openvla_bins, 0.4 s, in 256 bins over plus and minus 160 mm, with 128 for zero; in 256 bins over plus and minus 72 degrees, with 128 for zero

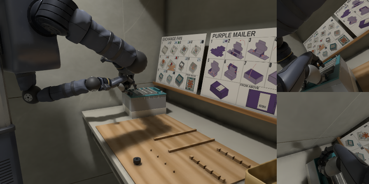R -79 -30 1283, 3 97 22, 47 -21 86, 23, tips 12 29 124, 24 67 125, 6 67 125, -9 40 59, -22 40 54. L -30 -9 1158, 65 57 50, -57 80 -18, 11, tips 15 -29 125, 15 -66 125, 6 -44 74, -10 -40 66, -21 -40 59. Base. Camera 1189, -3 -98 -22

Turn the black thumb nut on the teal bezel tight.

128 128 128 126 61 113 69 130 126 128 128 127 128 128 128 128 128 128 130 129 127 129 128 128 128 128 128 128 80 128 128 128 128 128 128 128 128 128 128 128 128 128 128 128 128 128 128
